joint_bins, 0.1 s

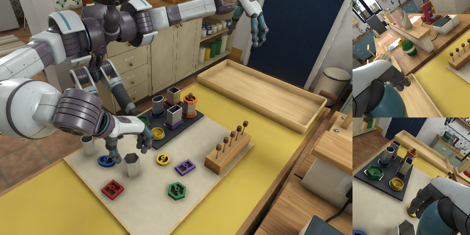R joints 128 57 -78 86 122 -83 -58, 766 -299 107, 1 0 -100, 2 100 0, 59, tips 22 19 153, 30 97 155, 6 98 155. L joints 149 67 -76 113 86 -92 44, 674 323 295, 0 0 -100, -100 4 0, 119, tips 21 14 152, 30 -130 154, 6 -130 154. Torso joints 265. Camera 1202 -523 651, -56 52 -64, 66 75 4

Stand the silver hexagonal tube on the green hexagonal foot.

126 128 128 129 127 130 127 104 128 128 128 128 127 128 128 127 128 128 128 128 128 128 128 128 255 128 128 128 128 128 128 128 128 128 128
